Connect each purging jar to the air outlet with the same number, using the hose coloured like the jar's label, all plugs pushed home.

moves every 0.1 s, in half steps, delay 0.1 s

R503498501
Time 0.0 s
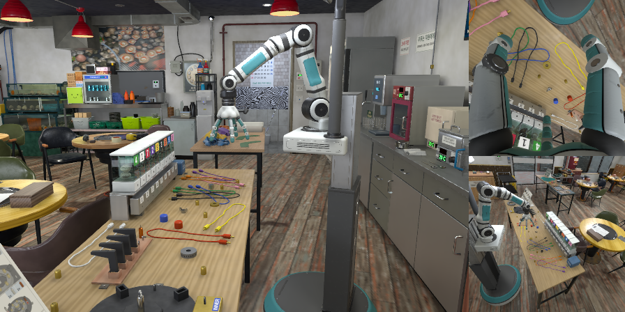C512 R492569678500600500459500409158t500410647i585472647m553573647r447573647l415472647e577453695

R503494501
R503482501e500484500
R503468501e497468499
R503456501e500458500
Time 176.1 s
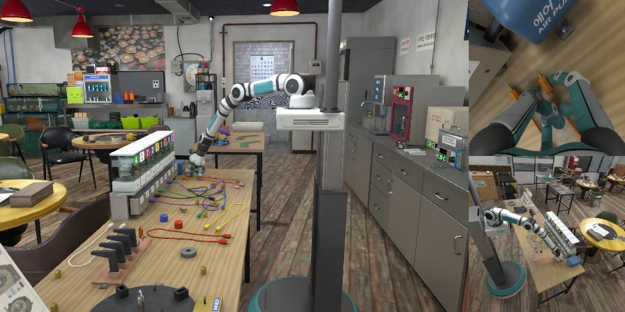C512 R431648797459590512587543476039t500528599i519493647m516522608r484522609l481494647e511519741

Ri497501500l503501500
Rt500500499i494503497l506502497
Rt500499499l506502497
Ri494502497l506502497
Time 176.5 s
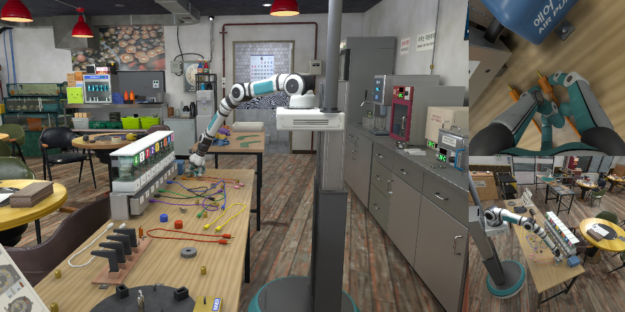C512 R431648797459590512587543476039t500528599i516495646m516522608r484522609l484495645e511519741

Rt500500499i494502497l506502497
Ri494501497l506502497
hold
Rt500500501l505500497
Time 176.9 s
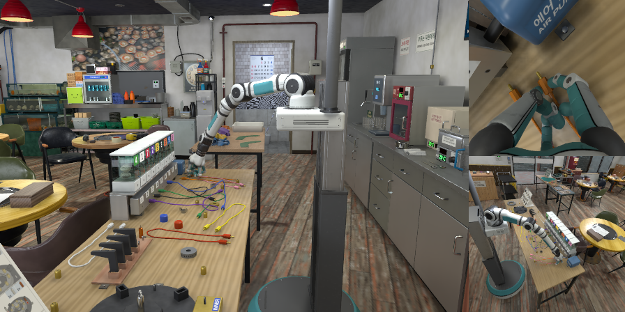C512 R431648797459590512587543476039t500528598i514496645m516522608r484522609l486496644e511519741

Rt500500502
hold
hold
R502504499
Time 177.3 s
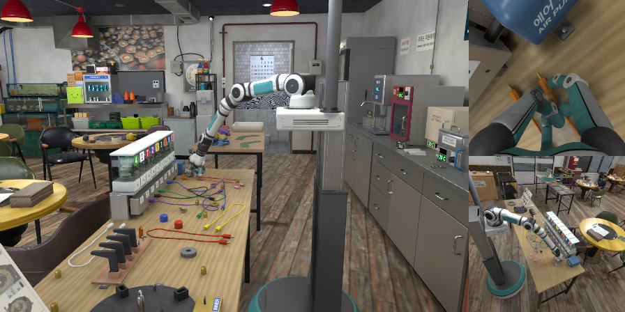C512 R431648797459590512587543476039t500528600i514496645m516522608r484522609l486496644e511519741

R502508499
R503506497
hold
hold
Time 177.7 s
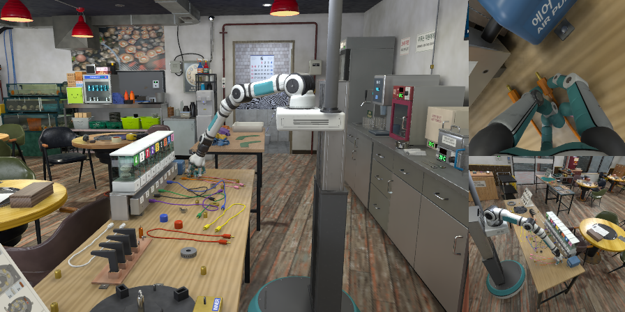C512 R431648797459590512587543476039t500528600i513496644m516522608r484522609l486496644e511520741

Ri490503498l509503499
Ri484505490l515505491
hold
Rl515503490
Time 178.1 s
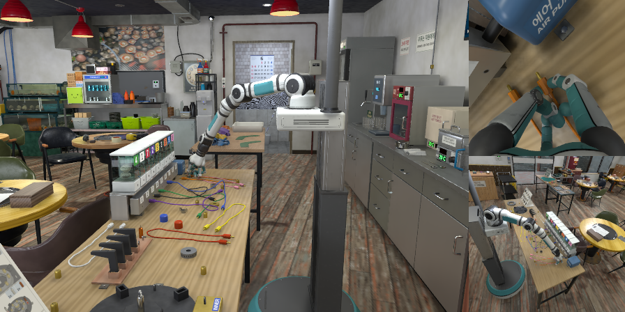C512 R431648797459590512587543476039t500528600i513497645m516522608r484522609l486497644e511520741

hold
hold
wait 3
R505492496
R505480496
